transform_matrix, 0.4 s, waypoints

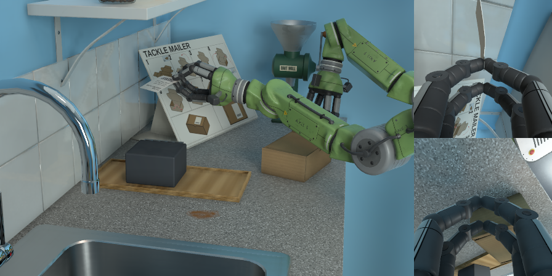R 444 -228 77, 9 29 -95, -84 54 8, 0, tips 19 -8 146, 18 4 147, -18 6 146, -18 -6 146. L 752 -4 221, 99 4 11, -12 14 98, 0, tips 19 6 146, 18 -5 145, -18 -4 145, -18 6 145. Base. Camera 103 1333 532, 38 -88 -30, -92 -40 1
right matrix: -0.536 -0.839 0.093 0.444 -0.791 0.538 0.290 -0.228 -0.293 0.083 -0.952 0.077; gripper: 0.000; thumb: 0.019 -0.008 0.146; index: 0.018 0.004 0.147; middle: -0.018 0.006 0.146; ring: -0.018 -0.006 0.146
left matrix: -0.027 -0.120 0.992 0.752 0.989 0.144 0.044 -0.004 -0.149 0.982 0.114 0.221; gripper: 0.000; thumb: 0.019 0.006 0.146; index: 0.018 -0.005 0.145; middle: -0.018 -0.004 0.145; ring: -0.018 0.006 0.145
base: 0.000 0.000 0.000

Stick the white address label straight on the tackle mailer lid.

right matrix: -0.681 -0.727 0.090 0.449 -0.679 0.673 0.293 -0.227 -0.273 0.138 -0.952 0.081; thumb: 0.019 -0.006 0.145; index: 0.018 0.001 0.145; middle: -0.018 0.003 0.144; ring: -0.018 -0.002 0.144
left matrix: 0.243 -0.187 0.952 0.728 0.960 0.189 -0.208 -0.037 -0.141 0.964 0.226 0.248; thumb: 0.019 -0.008 0.138; index: 0.018 0.014 0.134; middle: -0.018 0.016 0.134; ring: -0.018 -0.014 0.135
